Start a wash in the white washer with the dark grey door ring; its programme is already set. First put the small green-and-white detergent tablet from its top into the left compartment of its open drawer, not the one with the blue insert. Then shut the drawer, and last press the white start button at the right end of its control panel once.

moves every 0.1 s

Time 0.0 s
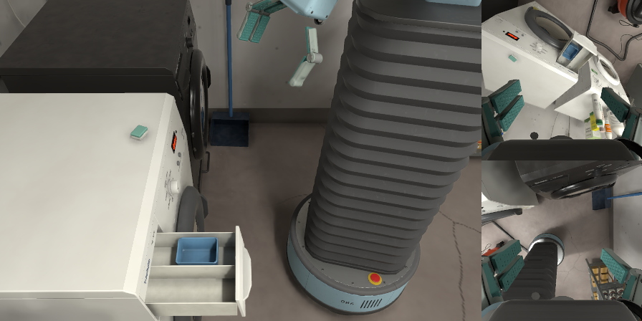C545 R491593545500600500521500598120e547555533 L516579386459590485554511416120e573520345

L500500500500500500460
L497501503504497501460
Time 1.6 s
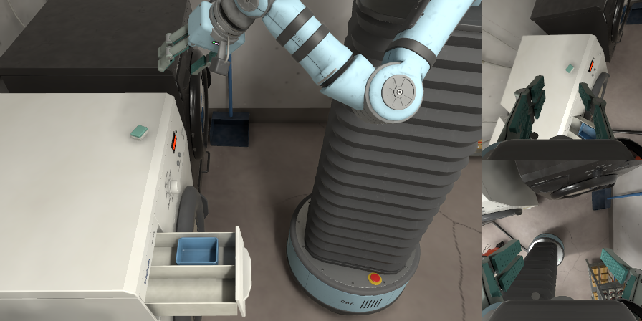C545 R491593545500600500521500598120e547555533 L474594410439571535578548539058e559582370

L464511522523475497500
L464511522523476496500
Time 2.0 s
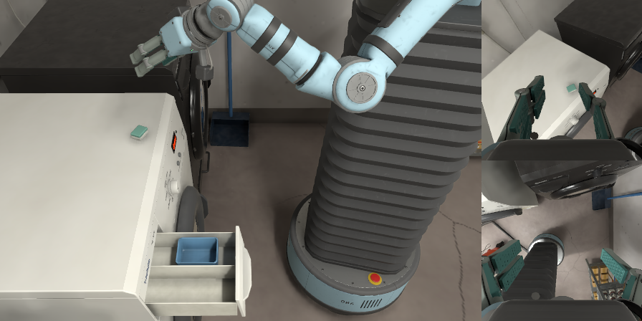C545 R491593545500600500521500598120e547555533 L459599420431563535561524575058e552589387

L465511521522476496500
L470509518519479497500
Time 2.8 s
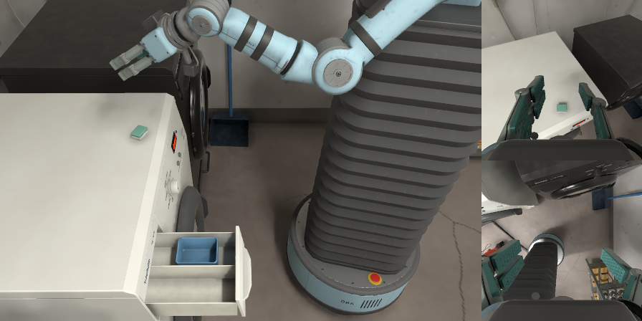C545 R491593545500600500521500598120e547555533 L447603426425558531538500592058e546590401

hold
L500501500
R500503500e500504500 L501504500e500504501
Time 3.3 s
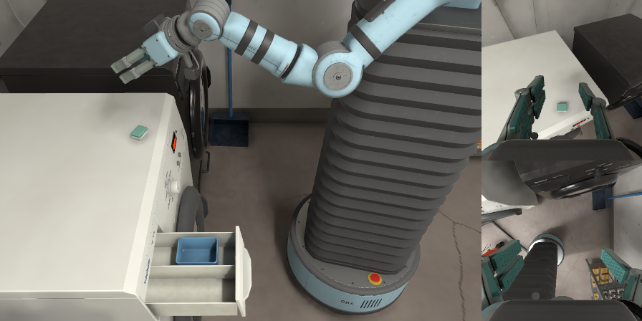C545 R491596545500600500521500598120e547556533 L447606427425558531538500592058e546592401

R500521500e500522500 L500521500e499521501
R500526500e500524500 L500526500e501524501
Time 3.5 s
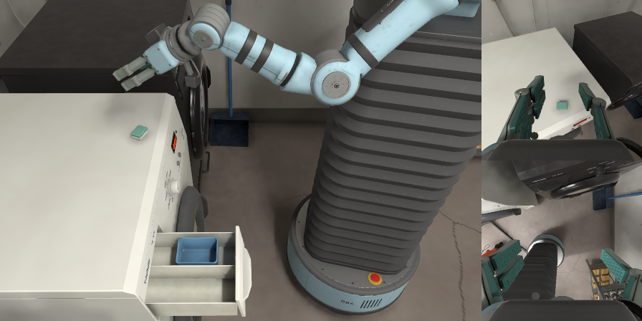C545 R491601545500600500521500598120e547561533 L447611427425558531538500592058e546596402

R500526500e500524500 L500526500e501523500
R500523500e500522500 L500523500e500522500
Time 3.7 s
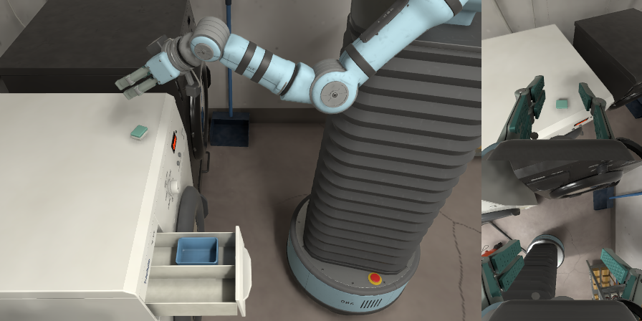C545 R491607545500600500521500598120e547566533 L447617427425558531538500592058e547601402

R500521500e500522500 L501521500e500522500
R500520500e500522500 L501520500e499522500
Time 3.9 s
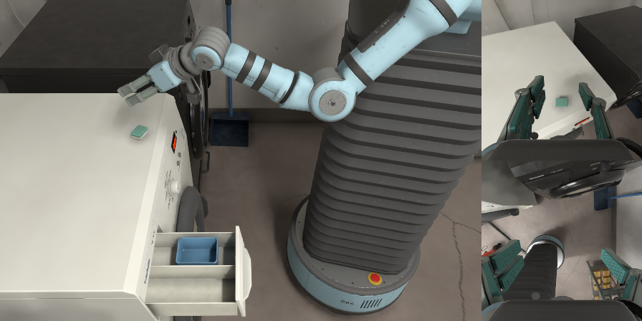C545 R491611545500600500521500598120e547571533 L447621427425558531538500592058e547606402

R501522500e500523500 L500522500e500523500
R500522500e500523500 L500522500e500522500
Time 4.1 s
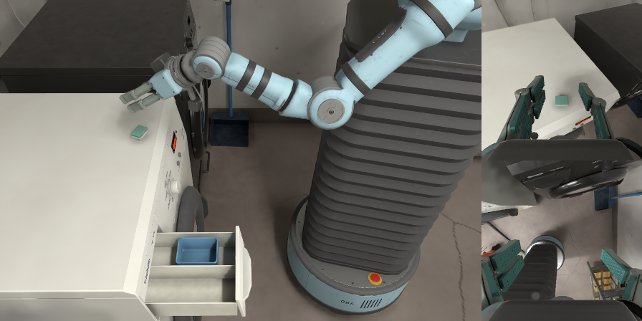C545 R491616545500600500521500598120e547576533 L447626427425558531538500592058e547610402

R500522500e500522500 L500522500e500522500
R500521500e500522500 L500521500e500522500
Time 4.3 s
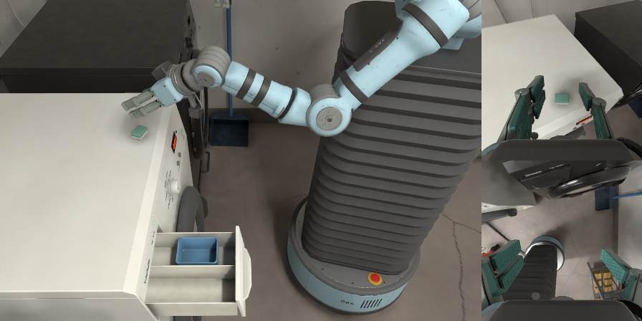C545 R491621545500600500521500598120e547580533 L447631427425558531538500592058e547615402

R501521500e500522500 L500521500e499522500
R500521500e500522500 L500521500e500521500
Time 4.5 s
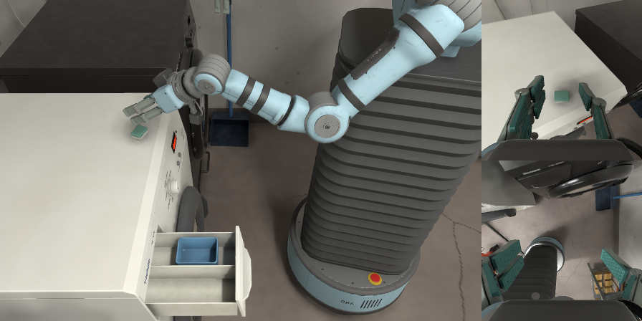C545 R491624545500600500521500598120e547585533 L447634427425558531538500592058e546619402

R500522500e500522500 L501522500e500522500
R500520500e500521500 L500520500e500521500
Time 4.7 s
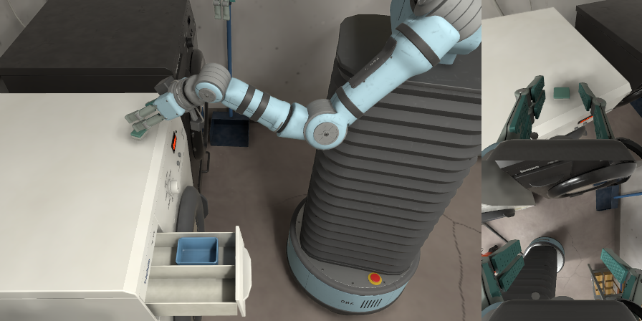C545 R491630545500600500521500598120e547589533 L447640427425558531538500592058e547624402

R501518500e500520500 L500517500e499520500
R501513500e499516500 L500512500e498517500
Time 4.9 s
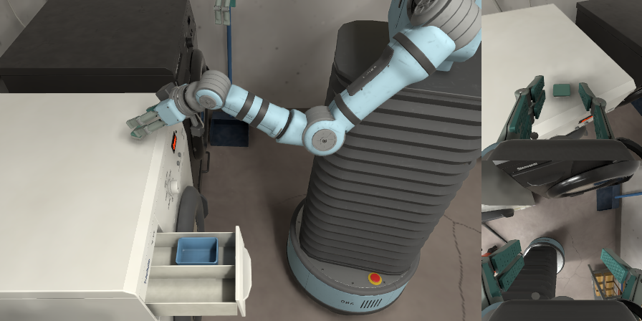C545 R491633545500600500521500598120e547594533 L447643427425558531538500592058e546628402

R500505500 L501505500
hold
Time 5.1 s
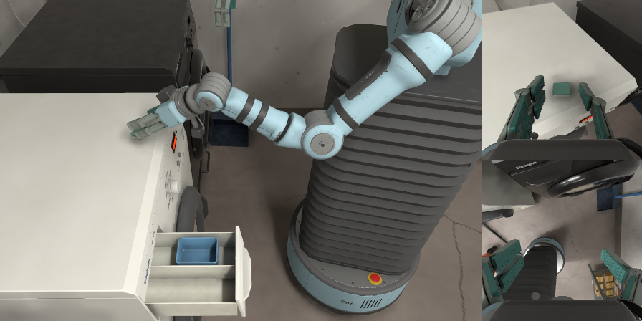C545 R491634545500600500521500598120e547596533 L447644427425558531538500592058e546631401

hold
L500501500
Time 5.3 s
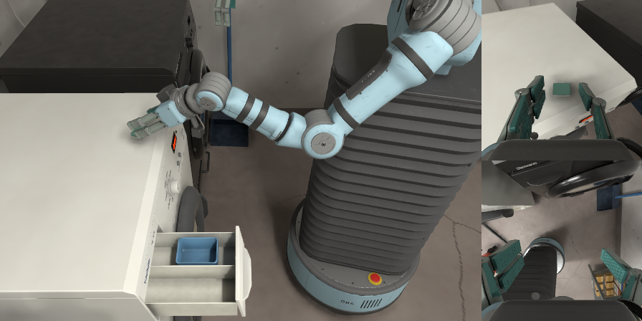C545 R491634545500600500521500598120e547595533 L447644427425558531538500592058e546631401

hold
L499501500
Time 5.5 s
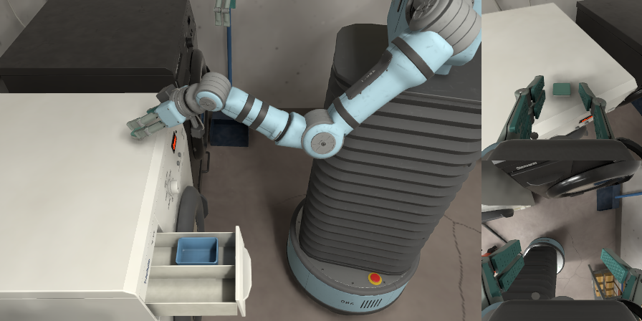C545 R491634545500600500521500598120e547595533 L447644427425558531538500592058e546631401

L496506501
L492512503
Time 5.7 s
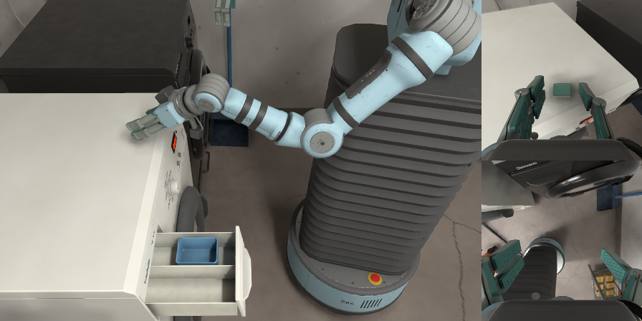C545 R491634545500600500521500598120e547595533 L445645427425558531538500592058e546630402

L490516504
L491517504
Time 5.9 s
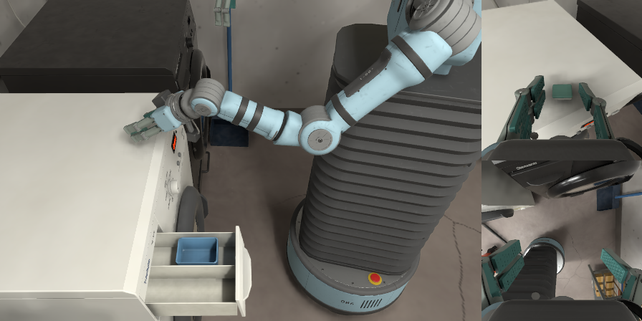C545 R491634545500600500521500598120e547595533 L444648427425558531538500592058e545630403

L495514503
L498510501
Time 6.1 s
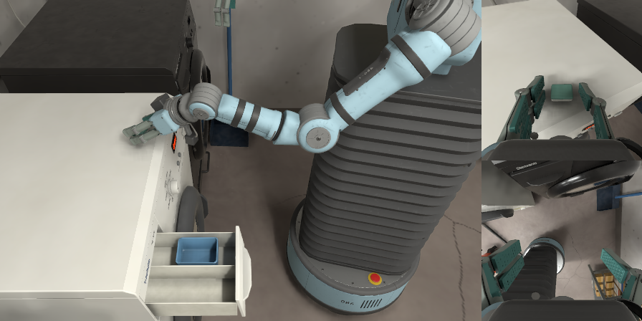C545 R491634545500600500521500598120e547595533 L442651428425558531538500592058e544629405

L500506500
hold
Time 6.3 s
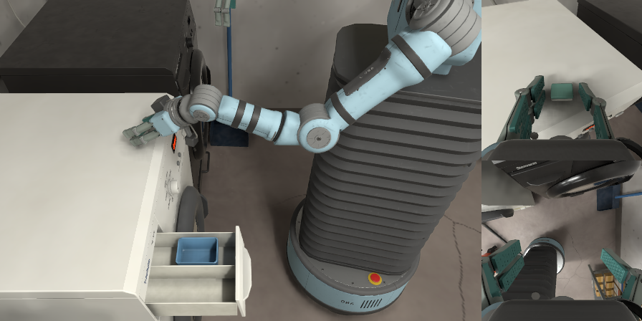C545 R491634545500600500521500598120e547595533 L442652428425558531538500592058e544630405

hold
hold
L500501500500499499476
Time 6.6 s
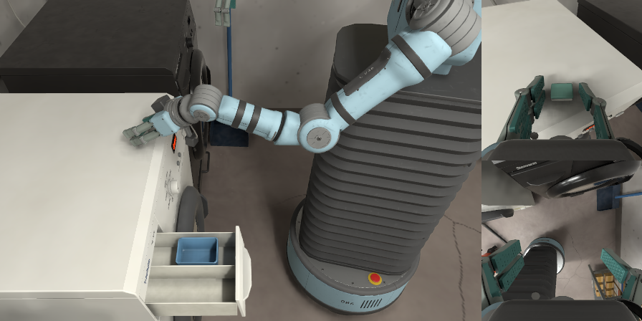C545 R491634545500600500521500598120e547595533 L442652428425558531538501592058e544630405

L500500500
L500499500
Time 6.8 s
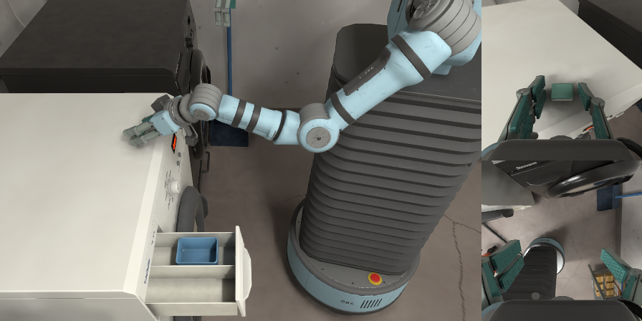C545 R491634545500600500521500598120e547595533 L442652428425558530537501593049e544630405

hold
L500500500
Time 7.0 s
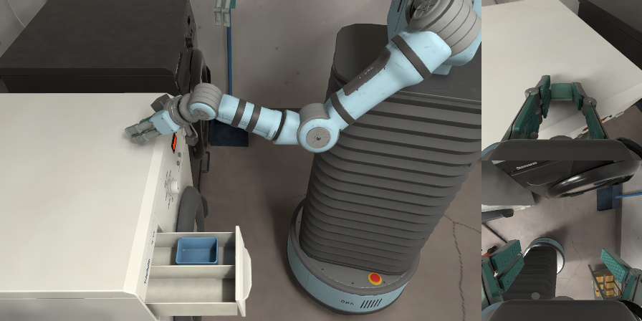C545 R491634545500600500521500598120e547595533 L442652428425558530537500593037e544630405

hold
L501500500500501500495
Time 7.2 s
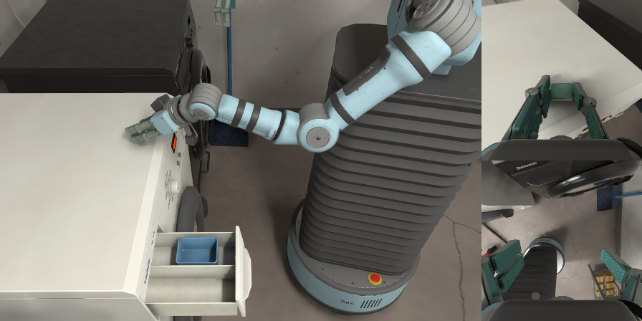C545 R491634545500600500521500598120e547595533 L442652428425558530538500593037e544630405

hold
L500500500500500500500
hold
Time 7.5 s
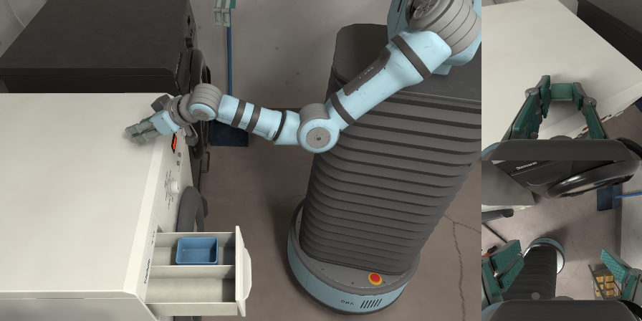C545 R491634545500600500521500598120e547595533 L442652428425558531538500592037e544630405

hold
L502488497500498500500
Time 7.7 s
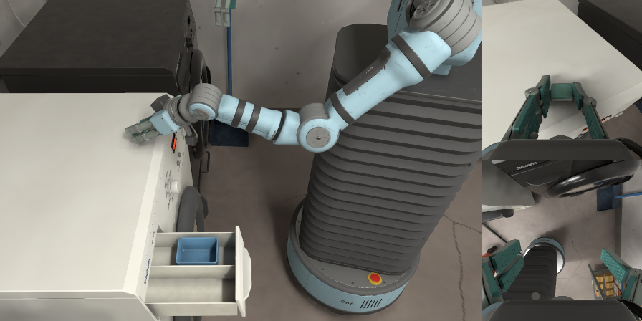C545 R491634545500600500521500598120e547595533 L442651428425559530538500593037e544630405

L504475492500496500500
L509471482500491500500
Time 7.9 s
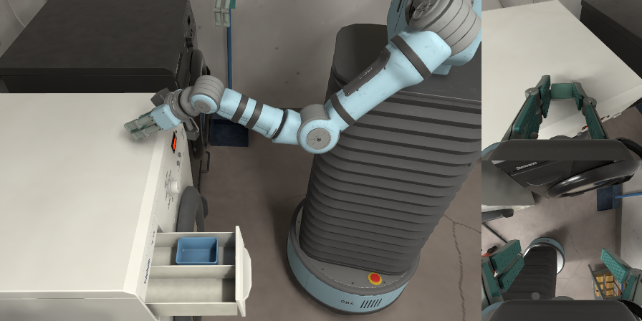C545 R491634545500600500521500598120e547595533 L443645426424559527534500594037e544630404

L515474472499485499500
L517483467499482499500
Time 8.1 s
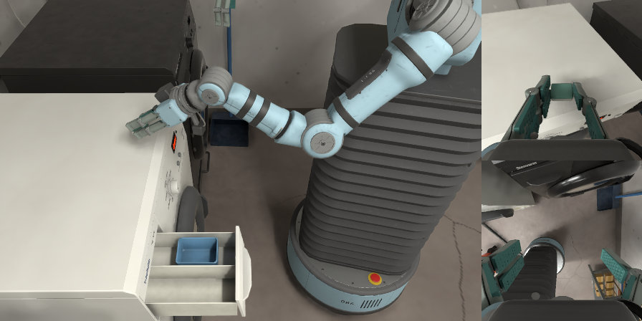C545 R491634545500600500521500598120e547595533 L447640420421559518522501597037e546631402

L517491465499480499500
L517498466500480498500
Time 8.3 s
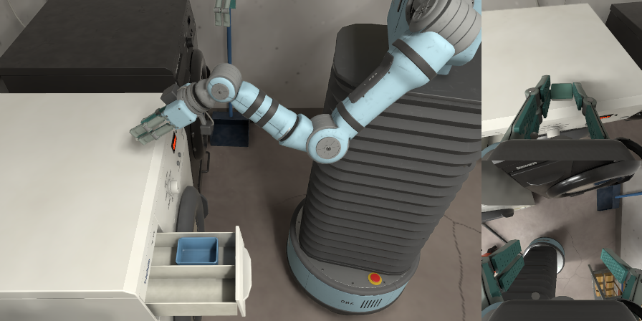C545 R491634545500600500521500598120e547595533 L451639413420560507509501600037e548632399

L517500465500480497500
L516502467500480497500
